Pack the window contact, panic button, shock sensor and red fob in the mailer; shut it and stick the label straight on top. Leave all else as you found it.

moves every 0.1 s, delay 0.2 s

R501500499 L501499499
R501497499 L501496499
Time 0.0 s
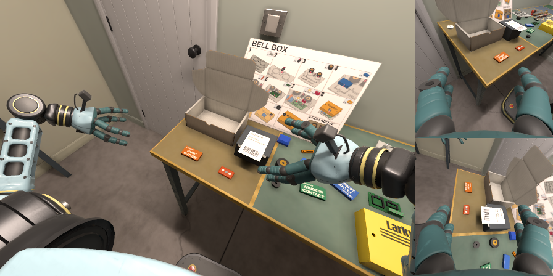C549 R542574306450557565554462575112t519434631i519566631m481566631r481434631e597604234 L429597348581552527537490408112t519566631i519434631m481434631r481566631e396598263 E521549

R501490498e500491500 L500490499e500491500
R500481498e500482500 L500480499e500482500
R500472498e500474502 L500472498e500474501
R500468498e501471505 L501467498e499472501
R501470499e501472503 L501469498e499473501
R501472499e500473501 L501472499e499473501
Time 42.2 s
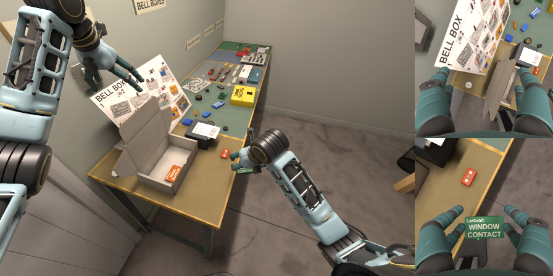C546 R534624339495591542599500512068t519458631i519542631m481543631r481458631e580614266 L431560366500593538600500500112t519566631i519434631m481434631r481566631e416558288 E490546

R477492501501491501500 L490509493500499500500t500488500i500512500m500512500r500488500
R462488503501485501500 L483517488501499500500t500489500i500512500m500512500e479517489
R450484504502480501500m500487500 L476524485501498500500t500490499i500511499m500511499r500490499e469518483
R442482505502477502500m500487499 L471529482501498500500t500489500i500511500m500511500r500490500e460516476
R440482505502476502500r500511500 L468531481501498499500t500489496i500511496m500512496r500489498e460515473
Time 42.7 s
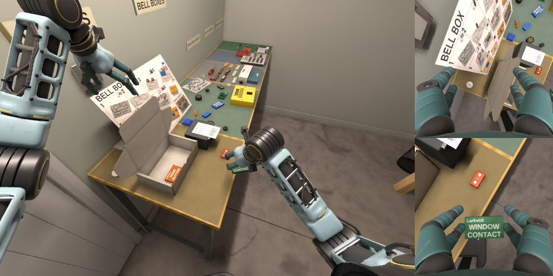C546 R528622340491590542598500520068t519458631i519542631m481543631r481458631e577613270 L429563364499593538600500501096t519555632i519444632m481444631r481557632e413561286 E490546

R440483505502475502500 L468532480500498499500t500488489i500512490m500512490r500488492e465518471
R440485505503475502500 L470532480500497499500t500484483i500515485m500515485r500487487e471519472
R439487505503475503500 L472533480t500486484i500515484m500515484r500484483
R439490506503476503500r500512499 L474535481499497500500t500490489i500512487m500512487r500487485
R439492506502476503500 L476538482497497500500t500496495i500505494m500505494r500495494
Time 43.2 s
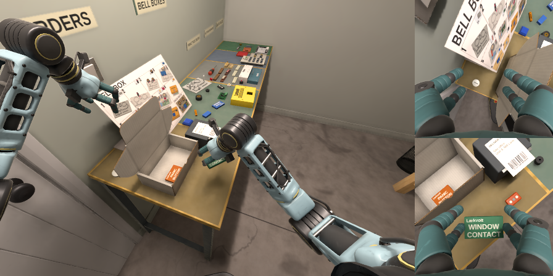C546 R502615342475589539585501553068t519458631i519542631m481542631r481457631e566610282 L416576357498592539600500504059t519537622i519461624m481461624r481540625e398569275 E490546

R438495506502476503500 L479540483496497499500i500503496m500503496r500496495
R438497506502476503500 L483542485494497499500t500498499i500503499m500502499r500497499
R438500506503476503500 L487543486493497499500t500496498i500506498m500506498r500493497
R440508506503476503500 L492545488491498499500t500501500i500500499m500500499r500499499
R444519505503478503500 L496546489490498499500t500501501m500499500
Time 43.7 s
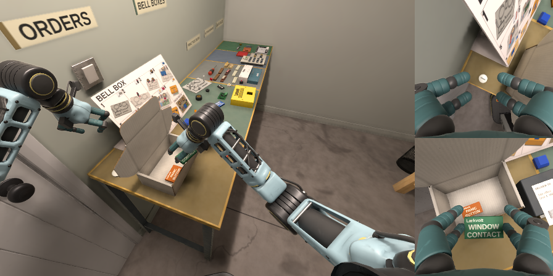C546 R475613345460587529561501579068t519458631i519542631m481542631r481457631e551603290 L406593349498593536600499509037t519527611i519473612m481473611r481528612e391577264 E490546

R459536504502483502500 L501546491489497499500t500502501i500498500
R475550502501490502500m500489500 L504546492488497499500
R490555501 L507546493487497499500
R499551499501498501500t500494500i500506500m500495501r500507501 L508546494487498499500
R502541498t500490500i500510500m500500501r500501501e503507494 L508544494488498499500
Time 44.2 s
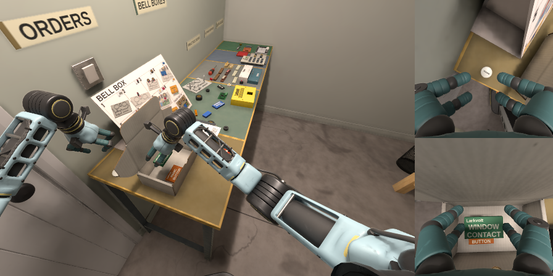C546 R454621347452586519537500593068t519458631i519542631m481542631r481457631e539598292 L404611345498597523599499512036t519526611i519474611m481473611r481526611e393583261 E490546

R502529499m500501501r500499501 L507542495489498499500
R501516499m500502501r500498501 L506534495491498499500
R501506499m500503501r500497501 L504524496493499500500
Rm500504500r500495500 L503513497
Rm500506499r500494499
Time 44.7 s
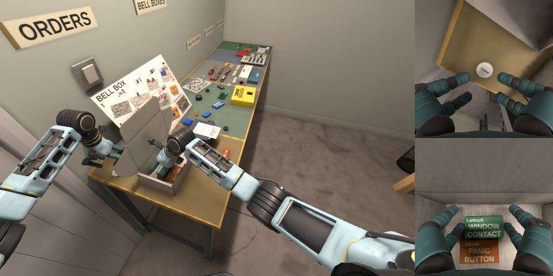C546 R452640347451585518534500594087t519448631i519551631m481545632r481455632e539601289 L406633342500600503599499516037t519526611i519474611m481473611r481527611e398587265 E490546

Rr500495499
Rr500496499
hold
hold
hold
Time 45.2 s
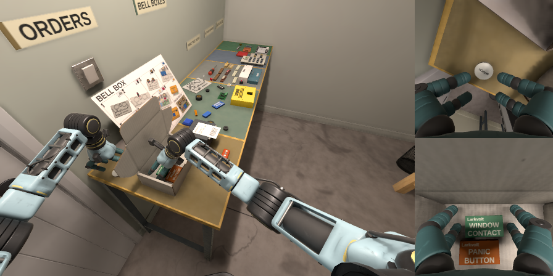C546 R452640347451585518534500594088t519448631i519552631m481551632r481449631e539601289 L407636342500600500599500516037t519526611i519474611m481473611r481527611e400588266 E490546

R502499499
hold
hold
R502499499
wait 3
R501487499 L502510500
R502472499 L502521501
R503454500500501500500 L501530502
R505443500499502500500t500506500i500495500m500495500r500506500 L501531502500500500500
R514446502497508499500t500512500i500489500m500489500r500512500 L501526501
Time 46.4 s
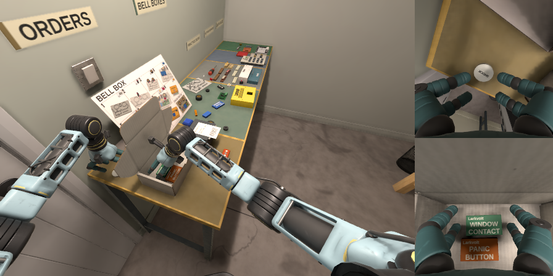C546 R453637347450585518535500594088t519448631i519552631m481551631r481448631e540601290 L407639342500600500599500517037t519526611i519474611m481473611r481527611e400589266 E490546

R524456504495514498500t500512500i500489500r500512500 L501519499t500497498i500503498m500503498r500497498
R533473506493519497500t500512500i500489500m500489500r500512500 L502512498
R536485507492522497500t500512500i500489500m500489500r500512500 L502506499t500497498i500503498m500503498
R537493508492523497500t500506500i500489500m500489500r500511500 Lt500495499i500505499m500504499r500496499
R537497509492523497500t500505500i500495500m500495500r500505500 L501503499t500495500i500505500m500505500r500495500
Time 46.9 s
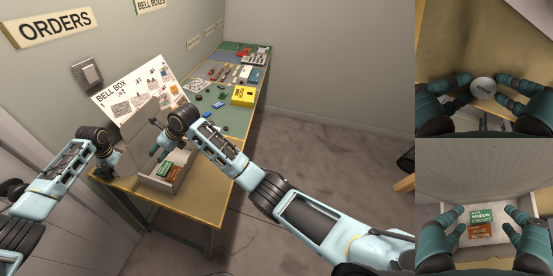C546 R458618348454586521544503590067t519459631i519543631m481542632r481458631e541598294 L407650343500600499599500517034t519525610i519475610m481474610r481526610e403591266 E490546

R537500509492523496500t500503500i500495500m500495500r500504500
R536501508492523496500i500497499m500496499r500504499 Lt500496501i500504501m500500501r500500501
R536502507491523496500t500508499i500489498m500488498r500511498e510500502 Lt500499500i500504500
R535503506491523496500t500503499i500495499m500495499r500504499 Li500502499m500502499r500498499
R536505506491523496500t500499500i500500501m500501500r500498500 Lt500497498i500505497m500507497r500493497
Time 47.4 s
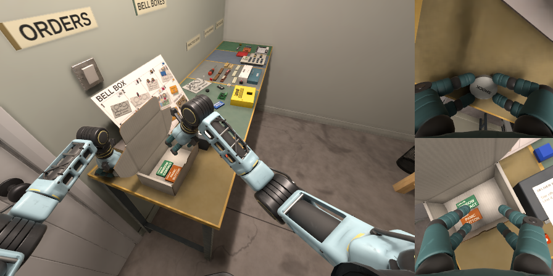C546 R474615353465591524572509569047t519469631i519532631m481532632r481469631e545599294 L407650343500600500599500516023t519519609i519480609m481478609r481521609e403591267 E490546

R535507505492522496500i500503501 L500502498t500494496i500509494m500511494r500489494
R535508504492522496500r500496501 L500497498i500509494m500511494r500489494e497496501
R534509504492522496500 L500489498t500496498i500506497m500507497r500492497
R534509503491523496500i500501500 L500476499t500497499i500505498r500494498
R535510502491522496500 L501463499r500494497
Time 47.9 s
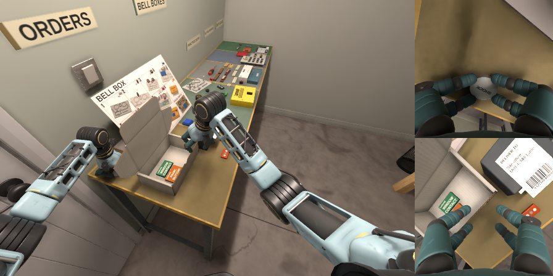C546 R491618356479595521592512536042t519471631i519529631m481529631r481471631e549600294 L407650343500600500599500516018t519517608i519483607m481480607r481520608e403591266 E490546

R535512501491522496500 L500455499t500499500i500502499m500504499r500496498
R535513501492522496500 L501455499i500501499m500502499r500497498
R535513502492522496500 L501468499
R535513502491522496500
R534514502491522496500
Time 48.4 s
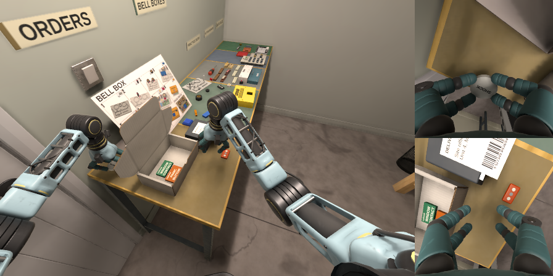C546 R506623357490599514600510502043t519470631i519529631m481529631r481470631e552601293 L407636343500600500599500516019t519517608i519482608m481480609r481520608e400587266 E490546

R533513501492522496500
R528511501493518496500
R522508501495514497500
R513504500497508498500
hold
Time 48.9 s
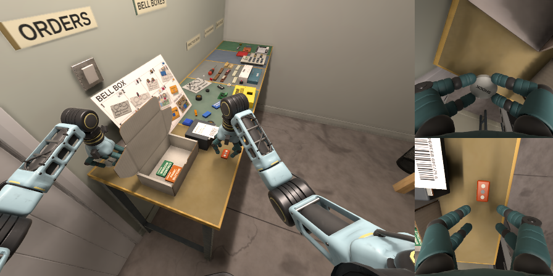C546 R519628358498600504596503472043t519470631i519529631m481529631r481470631e554601292 L407632343500600500599500516019t519517608i519482608m481479609r481520608e399586267 E490546

R502500499
hold
R501500499500500500500
hold
R500504501e502498503 L500496497501500500500
R498512506 L499491495503500500500
R497520511 L496483490505501500500
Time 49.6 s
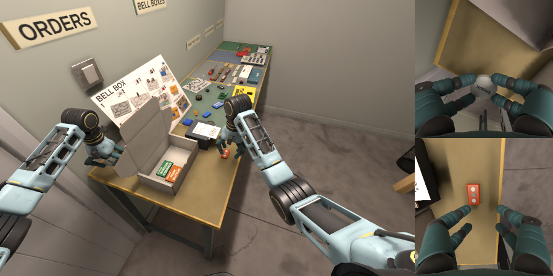C546 R523630358500600500593500463043t519470631i519529631m481529631r481470631e554601293 L407632343500600500599500516019t519517608i519482608m481479609r481520608e399586267 E490546

R495527515 L495475486508502501500
R495527515 L493468482510503501500
R496523513 L492464480512503501500
R497517511501500501500 L494461478512503501500e476491471
R498512510 L498460476511504501500
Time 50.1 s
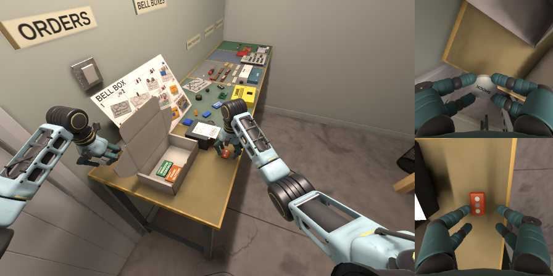C546 R522638363500600499593499463043t519470631i519529631m481529631r481470631e553599295 L405624339499600509599500515019t519517608i519482608m481479609r481520608e393586260 E490546

R499509508t500505500i500495500m500495500r500505500 L504461475509504501500
R500506505 L510464474507504501500
Rt500505500i500495500r500505500 L516466473506504500500
Rt500505500i500495500m500495500r500505500 L521468473504504500500
Rt500505500i500495500m500495500r500505500 L524470474503504500500e490485491
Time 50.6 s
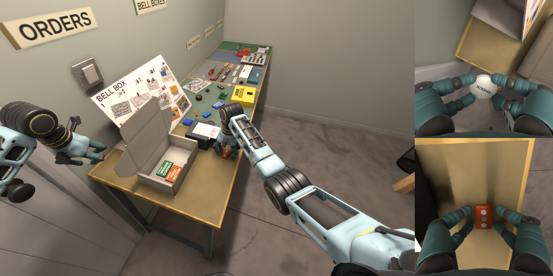C546 R521644367500600499593500463037t519474631i519527631m481527631r481473631e551596297 L404608330498597525600500509019t519517608i519482608m481479609r481520608e384582248 E490546

Rt500505500i500495500r500505500 L527472475501504500500e490481496
Rt500505500i500495500m500499500r500505500 L529474475500504500500e490478498
Rt500501500i500499500r500501500 L530475474499504500500t500499499i500502499m500504497e491476500
R501498496t500505498i500490497m500491497r500509497 L531475474499504499500e493476502
R502492493t500510496i500482494m500482494r500516494 L531476474499503499500e495478504
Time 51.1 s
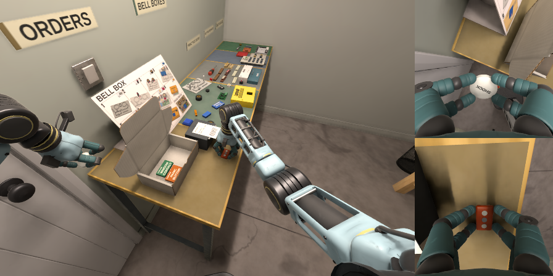C546 R520644368500600500593500463029t519479631i519525632m481523631r481478631e551596298 L414595319499595530600500503019t519517608i519482608m481479609r481520608e380576244 E490546

R504481487t500514494i500477491m500476491r500522491 L530476475499503499500m500504498r500497499e497481506
R506468480t500513495i500478492m500478492r500521492 L529477476499503500500e498481509
R507456476503497499500 L524480479500503500500e499483508
R507447477507493499500e522504497 L519485484e499486508
R506443480510489498500e539491506 L512490490499502499500e500491505
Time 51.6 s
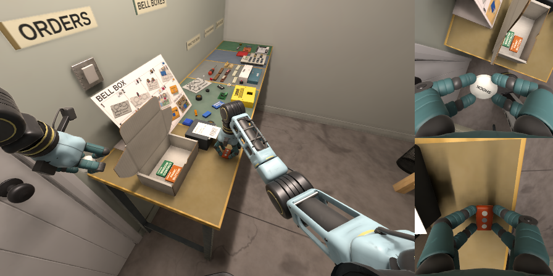C546 R521641365500600500593500463026t519481630i519523631m481521631r481480631e553599295 L426586309500595530600500499020t519518608i519482608m481480608r481520608e377566244 E490546

R505443483512486497500e549479513 L507495495
R505445484513484496500e549473515
R506447484513484496500e543471514
R505451485512485497500e534472511 Lm500503499
R504458487510487498500e526476508
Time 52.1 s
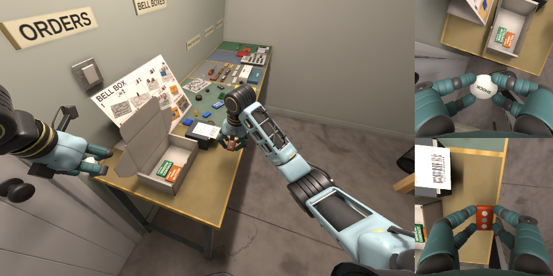C546 R523616357502599516597502478026t519481630i519523631m481521631r481480631e568596297 L432581305502596529600500496020t519518608i519482608m481480608r481520609e377563246 E490546

R503469491507490499500e516482506
R502483495e507489504
hold
R501498499 Lr500497498
hold
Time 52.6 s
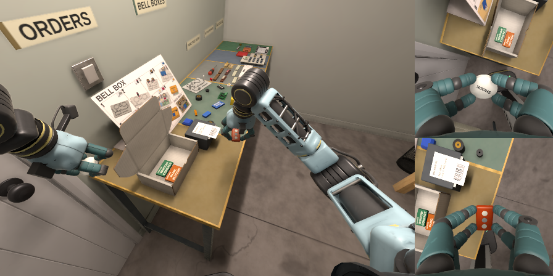C546 R525600353501595530600501495026t519481630i519523631m481521631r481480631e579587300 L432581305502596529600499496020t519518608i519482608m481479608r481520609e377563247 E490546

hold
L501499498t500499500
B499494504
B496485512
B493473522
B491463530
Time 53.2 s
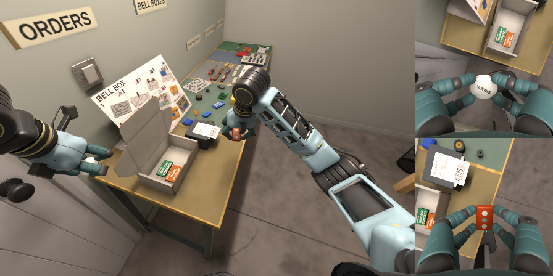C546 R525599353501595531600500496026t519481630i519523631m481521631r481480631e580587300 L432581305502596529600499496020t519518608i519482608m481479608r481520608e378562247 E490546

R505499498 Lt500499499 B490454536
B488447542
B487441547
B486437550
B486434552
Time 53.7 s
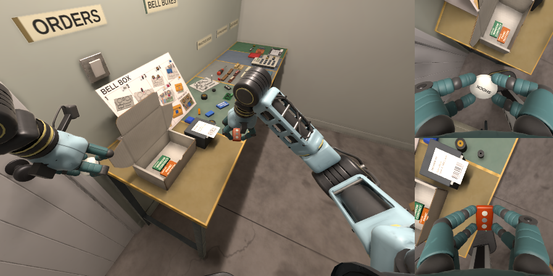C546 R525599353501595531600501496026t519481630i519523631m481521631r481480631e580587300 L432581305502596529600499496020t519518608i519482608m481479608r481520608e378563247 E490546

B486434552
B487436551
B488441547
B488446543
Lm500504498 B489454537
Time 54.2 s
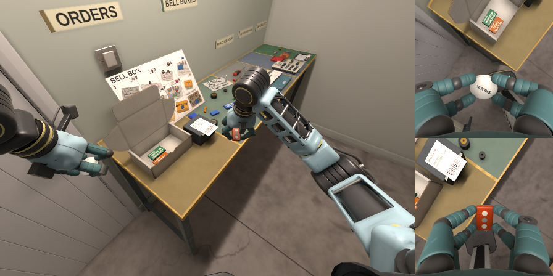C546 R525599353501595531600501496026t519481630i519523631m481521631r481480631e578587301 L432581305502596529600500496020t519518608i519482608m481479608r481520608e377563247 E490546

B491463530
B494472522
B496483514
B499493506
B503494506
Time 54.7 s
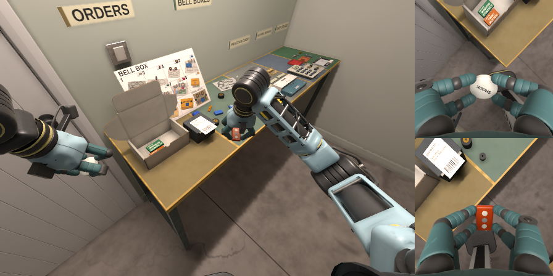C546 R524599353500595531600501496026t519481630i519523631m481521631r481480631e579586301 L432581305501596529600500496020t519518608i519482608m481479608r481520608e377563246 E490546

B508487514
B513477526
R506501501500500500500 B518467535
L507499501500500501500 B523459543
L504499501 B528453550
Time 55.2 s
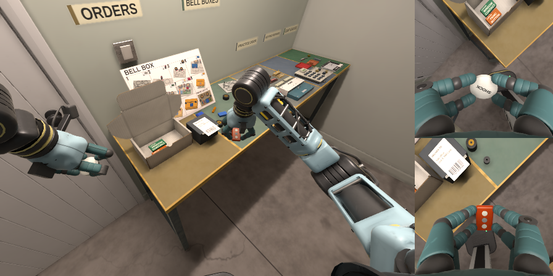C546 R525599353501595531600500496026t519481630i519523631m481521631r481480631e581587301 L432582305502596529600499496020t519518608i519482608m481479608r481520608e379563248 E490546

B531448556
B533445560
R499499499 B535444562
L501499498 B535443563
B534443562
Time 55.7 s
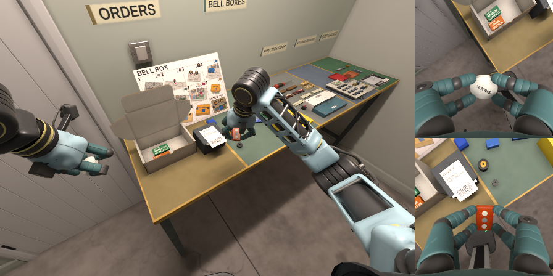C546 R525599353501595531600500496026t519481630i519523631m481521631r481480631e579586301 L432581305502596529600500496020t519518608i519482608m481479608r481520608e377563247 E490546

B533446559
B531450555
Lr500496498 B527455549
B522462541
B518470533
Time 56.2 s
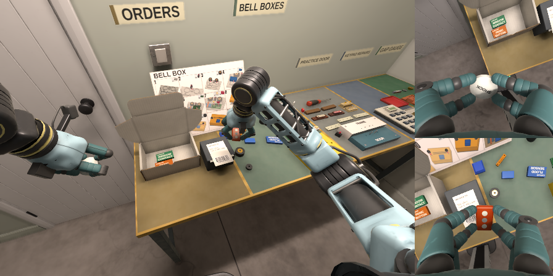C546 R524599353501595531600500496026t519481630i519523631m481521631r481480631e578586300 L432581305501596529600500496020t519518608i519482608m481479608r481520608e376563246 E490546

B513478524
B507487514
hold
hold
hold
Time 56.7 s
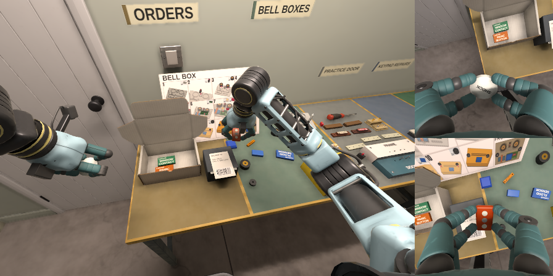C546 R524599352501595530600500496026t519481630i519523631m481521631r481480631e578586299 L432581304501596529600500496020t519518608i519482608m481479608r481520608e376562245 E490546

hold
hold
hold
Rt500512496m500478491
hold
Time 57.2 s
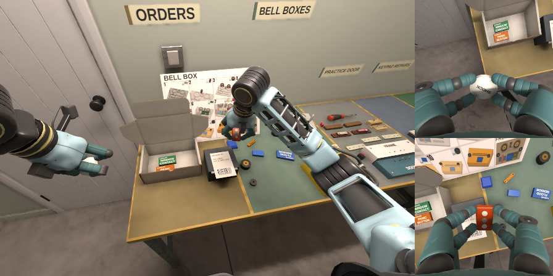C546 R525599353501595531600500496026t519481630i519523631m481521631r481480631e579586301 L432581305502596529600500496020t519518608i519482608m481479608r481520608e377562247 E490546

hold
hold
hold
R498500499500496500500 L506508505499499500500
R496500499500492500500e504495501 L511517512499497500500
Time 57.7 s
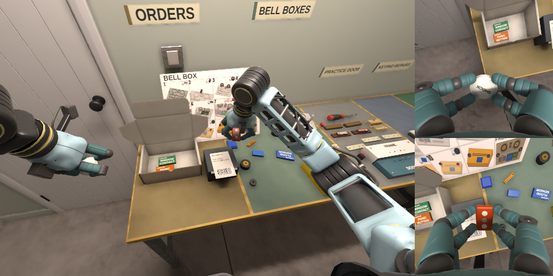C546 R525599353501595531600500496026t519481630i519523631m481521631r481480631e579586300 L432581305501596529600500496020t519518608i519482608m481479608r481520608e377562247 E490546

R492500499501486500500e508490502 L519530522498496500500
R490501500501482501500e511486503 L524539529497494500500
R488501500501479501500e511486503 L528545533497494500500
R487501499500478501500e507490503 L529547535497493500500
R487501499500478501500e503494502 L530547536497493500500
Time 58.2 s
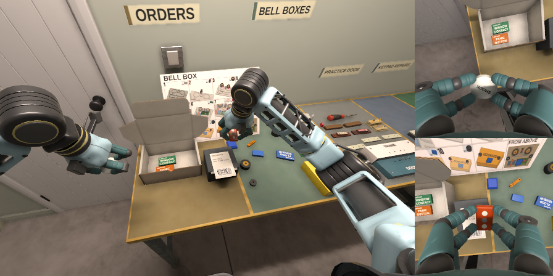C546 R521599353496595531599500513026t519481630i519522631m481521631r481480631e581584301 L438592313500597525600499501020t519518608i519482608m481479608r481520608e381567254 E490546

R487502499500478501500 L530546538497493500500
R487502499501478501500 L529543541496493500500
R487503499501478501500 L528540545495493499500
R487504499501478501500 L525538547494493499500
R487504500501478501500 L522540546494494499500
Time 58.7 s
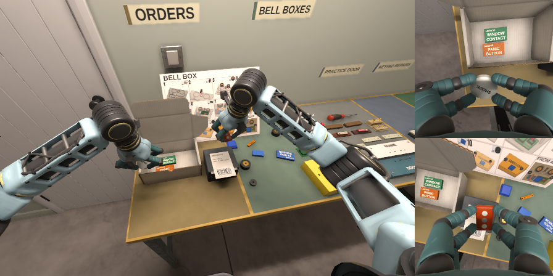C546 R515600353485595529590501544026t519481630i519522631m481521631r481480631e583581302 L450612329498598518599500512020t519518608i519482608m481479608r481520608e394576268 E490546

R487504500501478501500 L515547534496496499500
R486504499501478500500 L509553521
R486504499501477500500 L503553509500499500500e514514500
R486505499501477500500 L501547502
R487505499501478501500 L500536500
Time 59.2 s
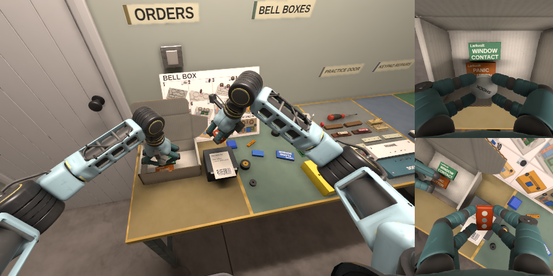C546 R509602353476594523570500571026t519481630i519522631m481521631r481480631e581581302 L457632344498600509598500519020t519518608i519482608m481479608r481520608e411581278 E490546

R488506499500479501500 L500526499i500501500m500503499r500497499
R490504500500483501500 Lt500499500m500501500r500499500
R492503500501487500500 L499504499t500501500i500499500m500499500r500501500
R495501499501492500500 L500499499t500504500i500497500m500497500r500503500
Lt500505500i500495500m500496501r500504501
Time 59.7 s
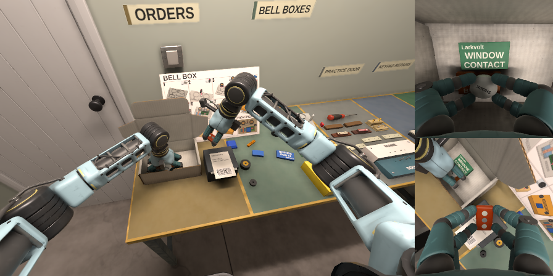C546 R504605353470594515545500589026t519481630i519522631m481521631r481480631e578581303 L457645345497599510598501519020t519518608i519481609m481479609r481520609e414586277 E490546

Lt500509502i500492502m500494503r500507503
Lt500506502i500494502m500496502r500504502
Lm500498501
Lt500501501
hold
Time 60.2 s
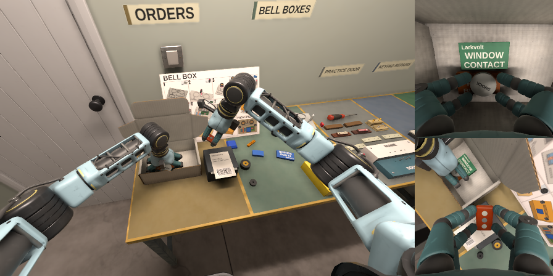C546 R503605353469594514541500591026t519481630i519522631m481521631r481480631e578581303 L457645345498599510598500519036t519526610i519474610m481473611r481526611e414586277 E490546

hold
R499500499 L499500498
hold
hold
L499499499
R500499498
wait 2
R509500493500499499500 L500489499
R518501487499496499500 L500477498
R527504479499493497500 L500460497
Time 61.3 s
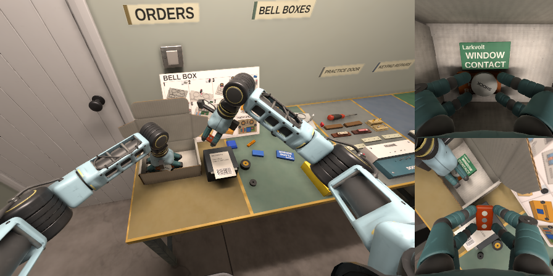C546 R503605353469594514541500591026t519481630i519522631m481521631r481480631e578581303 L457645345498599510598500519036t519526611i519474611m481473611r481526611e414586277 E490546

R526506475499490496500 L499450494501502500500
R501509483498487494500 L493452485502508499500e479484496
R471511495498486494500 L487461476503514499500
R447512507498487494500 L481475471504519499500
R438512512499489494500 L478485471505521498500
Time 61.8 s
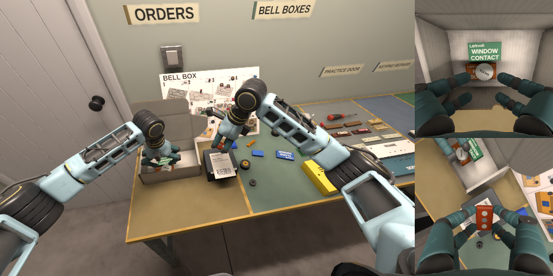C546 R510607346471595510531499595026t519481630i519522631m481521631r481480631e584582300 L456629343498599512599500516036t519526611i519474611m481473611r481526611e409582277 E490546

R437511514499490495500 L478488475505521498500
R440512514500491496500 L479485481505521498500
R447522512500492497500 L479481488505521499500
R456534510501493498500 L479478495505522499500
R470546506501495499500 L478475500505522499500
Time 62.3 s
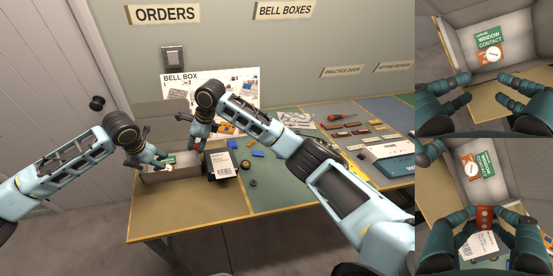C546 R487613351479598502514501599026t519481630i519522631m481521631r481480631e560579307 L449621333505598519599497487036t519526611i519474611m481473611r481526611e395579267 E490546

R484553503t500511497 L478473504505522498500
R495551501e490513493 L478471506505521498500
R500545500 L478470507505521499500
R502534499 L478470508505521499500
R502524499t500509497i500484495m500483494r500516494 L478471509505520499500
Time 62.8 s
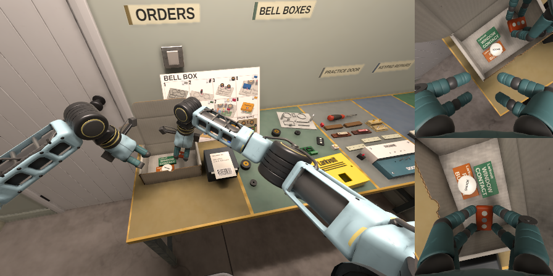C546 R474632354481598500507501600026t519480631i519522631m481521630r481480631e545581306 L439610333515596524590497456036t519526611i519474611m481473611r481526611e387574260 E490546

R501512499t500503499i500495498m500494498r500506498 L482476507504517499500
Rt500499500i500501500m500501500r500499500 L486481505504512499500
Rt500497500i500503500m500503500r500497500 L493488502502507499500
Rt500495500i500505500m500505500r500495500
Rt500491500i500508500m500508500r500492500
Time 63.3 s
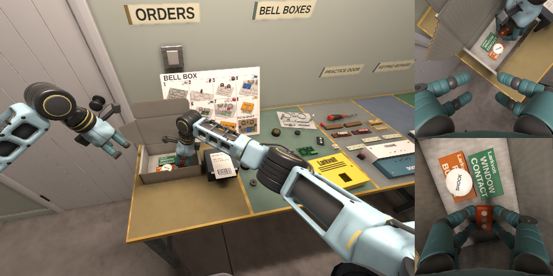C546 R474642354481598501507500600028t519479631i519523631m481522631r481478631e544584304 L430599337523594525574500433036t519526611i519474611m481473611r481526611e384569258 E490546

Rt500493500i500505500m500506500r500494500
Rt500496500i500502500m500503500 L501500499
hold
hold
hold
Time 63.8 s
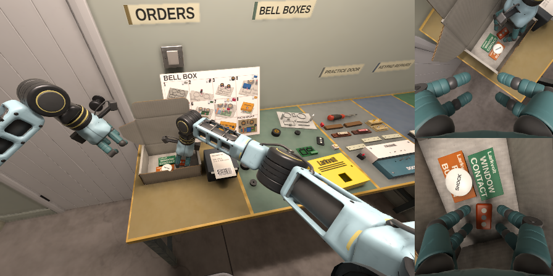C546 R474642354481598501507500600043t519471631i519530631m481529631r481471631e544584304 L429598337524594525572500431036t519526611i519474611m481473611r481526611e384569257 E490546

R503499499 L502500499
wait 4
Lt500502503i500498503m500498503r500502503
Lt500510512i500489512m500490512r500511512
Lt500523518i500475519m500475519r500525519
Lt500531516i500467517m500467517r500533517
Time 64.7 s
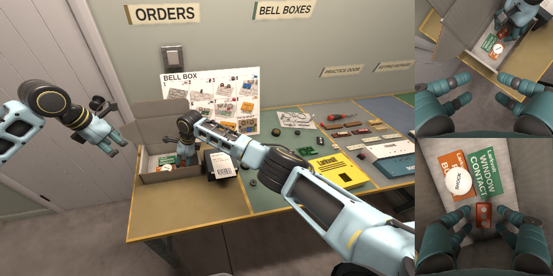C546 R475642354481598501507500600043t519471631i519530631m481529631r481471631e545584304 L429598337524594525572500431037t519527611i519473611m481473611r481527611e384569257 E490546

Lt500526509i500471510m500471510r500528510
Lr500518503
Lt500508500i500491500m500491500r500509500
hold
hold
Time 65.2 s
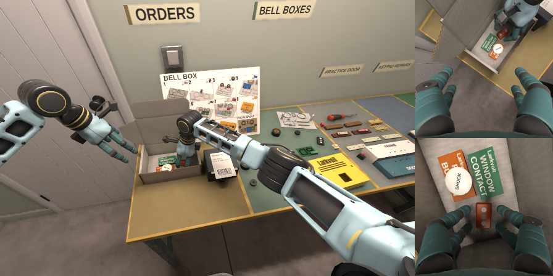C546 R475642354481598501507500600043t519471631i519530631m481529631r481471631e545584304 L429598337524594525572500431104t519560631i519440631m481440631r481560631e384569257 E490546

R501493499 L501498500500501501500t500487500i500513500m500512500r500488500
R501486499 L501496502501502501500t500487500
R501475499 L500494503501503501500t500488500i500512500m500512500r500488500
R501468499 L500493504502504501500t500489500i500511500m500511500r500489500
R502461499 L499491505502504502500t500488500i500512500m500511500r500489500
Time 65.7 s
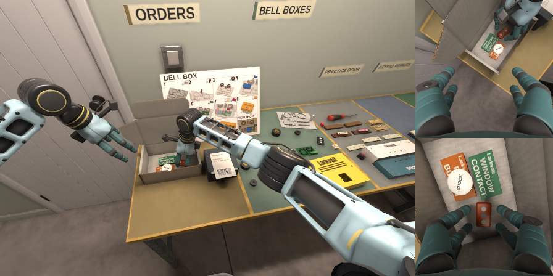C546 R475639354481598501507500600043t519471631i519530631m481529631r481471631e545583304 L429597338524594525571501430093t519554631i519445631m481444631r481556631e384569258 E490546

R503457499 L498489506502505502500t500488500i500512500m500511500r500489500
R506456497 L498488508503506502500t500489500i500511500m500511500r500489500
R510456495501499501500t500506500i500495500m500495500r500506500 L498487509503507502500t500488500i500512500m500511500r500489500
R516459493502499502500t500501500i500498500m500499500r500502500e521490506 L498487510503507502500t500488500i500512500m500511500r500489500
R522461491503498503500t500506499i500491499m500491499r500509499 L498488510503507502500t500488500i500512500m500511500r500489500
